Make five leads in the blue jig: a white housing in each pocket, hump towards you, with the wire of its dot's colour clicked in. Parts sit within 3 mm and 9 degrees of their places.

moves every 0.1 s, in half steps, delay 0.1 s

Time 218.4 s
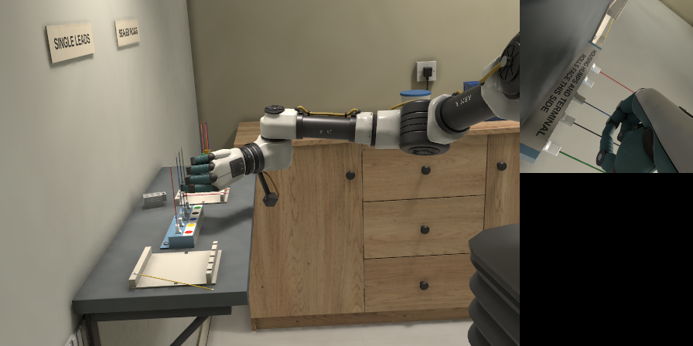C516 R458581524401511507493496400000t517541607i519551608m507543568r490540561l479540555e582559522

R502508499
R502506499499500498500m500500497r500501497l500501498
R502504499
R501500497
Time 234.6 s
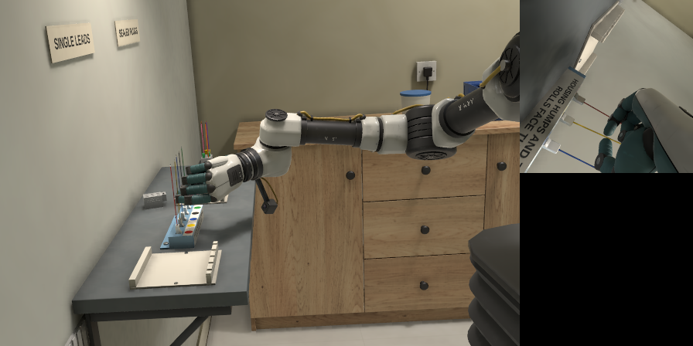C516 R458581507401513502498498400000t517537606i518557608m506544568r490541561l479539555e584562521

Rr500500502l500500503
Rm500500502r500500502
Rm500501502r500500502
Rr500500502l500500501
Rt500504500i501495500m500501502
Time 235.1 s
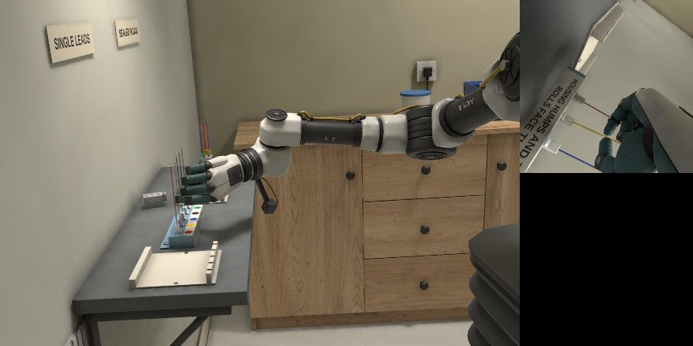C516 R458581507401513502498498400000t517537606i518557608m507543573r490541566l478539559e584562521

hold
Rt500504500i501495500
Rt500501499i500498499
Rt501506496i501494496m500500498r500500498l501500499
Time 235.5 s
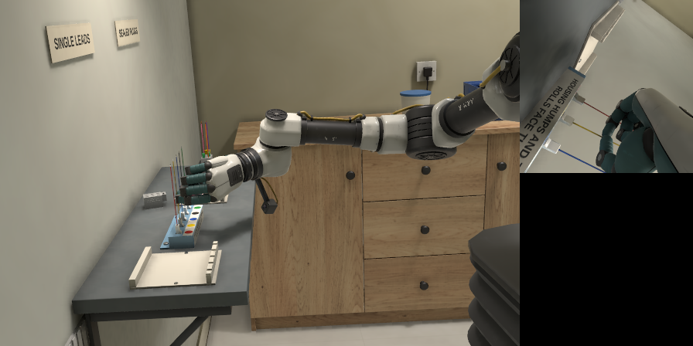C516 R458581507401513502498498400000t517541607i519552609m507543574r490541566l478539559e584562521

Rt500503498i500496498m500500497r500500497l501501497
R501496497500502500500t501504498i501496498m500500497r500500497
R501496497498506501500t502510495i502491495m500500497r500500497l500500498
R501498497498508501500t503515490i503487490m500500497r500500497l500500498
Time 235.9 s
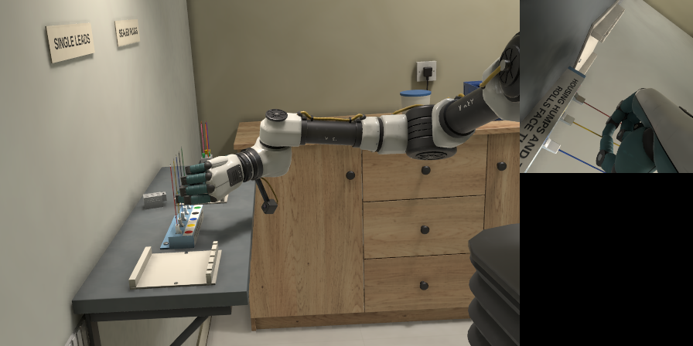C516 R458581507401513503496498400000t517541606i519552608m507544571r490541563l479540556e584562522

R501502497500508500500i503486490m500500497r500500497l500500498
R501506497t502516490m500500497r500500497l501501498
R502508499m500500497r500500497l501501498
R502508499m500500497l500501498
